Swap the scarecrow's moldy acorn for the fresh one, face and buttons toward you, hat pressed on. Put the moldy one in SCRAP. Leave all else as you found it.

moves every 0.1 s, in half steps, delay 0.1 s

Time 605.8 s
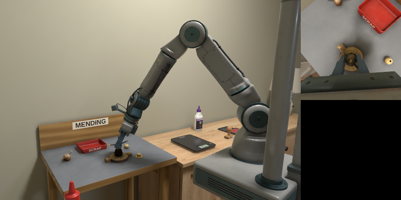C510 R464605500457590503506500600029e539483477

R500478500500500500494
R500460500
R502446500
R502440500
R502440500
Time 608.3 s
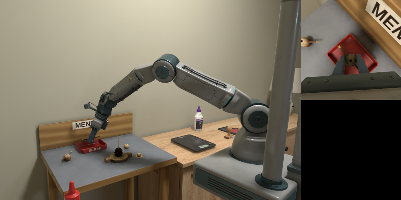C510 R425611529457590503506500600029e515515485

R500534502
R500522502
hold
hold
hold
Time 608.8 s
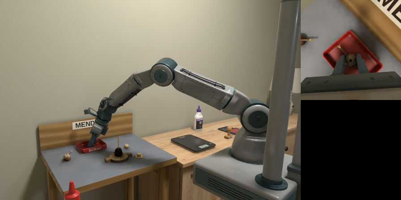C510 R425617530457590503506500600029e513519486

hold
hold
R500500500500498500517
hold
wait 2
R502496500
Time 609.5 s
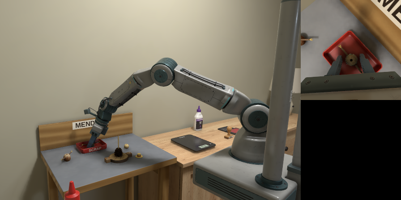C510 R425617530457590502506500600046e513519486

R502488500
R500476500
R500466500
R497456491500508498500
R490446476499524496500
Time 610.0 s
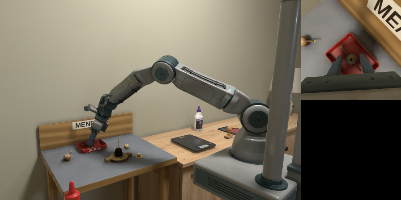C510 R425612530457590503506500600046e514516486

R476448449499540496500
R464468425497552493500
R454492409499562496500
R451508403500570498500
R453514403502570500500
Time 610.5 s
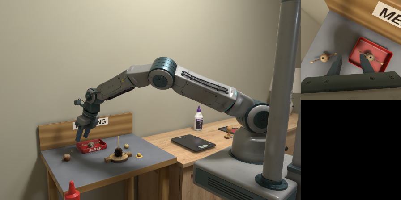C510 R417604514466592517546501589046e511519466

R458518410504568503500
R465520427505562505500
R478520448505552507500
R488516472503536507500
R496508489501518504500
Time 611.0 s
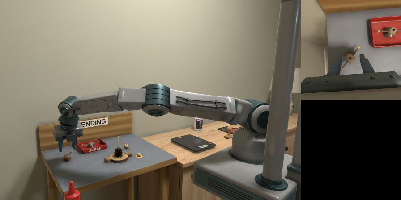C510 R408609495478591535585500553046e505541450

hold
hold
R500498500500500500500
hold
R499504504
R500514512500502500500
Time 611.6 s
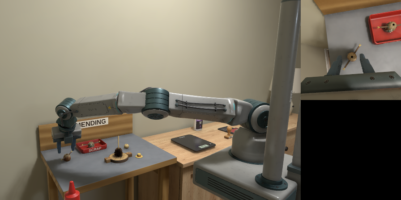C510 R408610494479591537587500549046e505544450

R500524514500502500497
R498530510
R498530502
R500526500
R500518500
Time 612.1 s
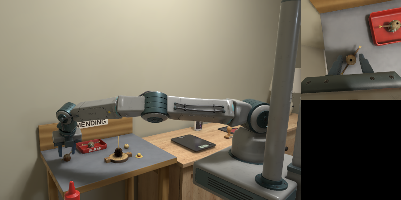C510 R407615497480591537588500548043e504548453

R500510500
R500504500
hold
hold
R500498500500500500481
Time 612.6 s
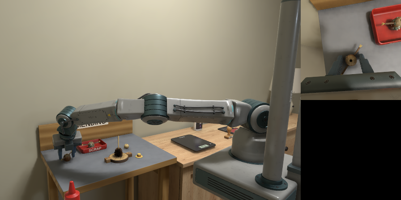C510 R407618497480591537588500548043e504550453

hold
hold
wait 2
R502500500500500500494
hold
R500500500
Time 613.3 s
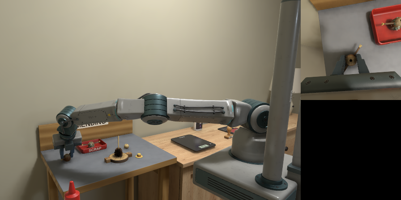C510 R407618497480591537588500548030e504550453

hold
hold
R502488500
R504474501498498500500
R512456502497484493500
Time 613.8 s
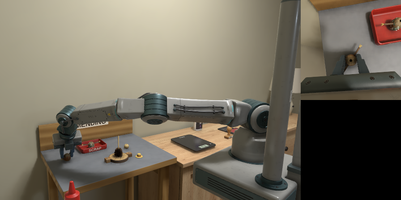C510 R407617497480591537588500548030e504549453

R524448504496468485500
R537448508495456481500
R549454510493450479500
R557464511491442478500
R561468510489436478500
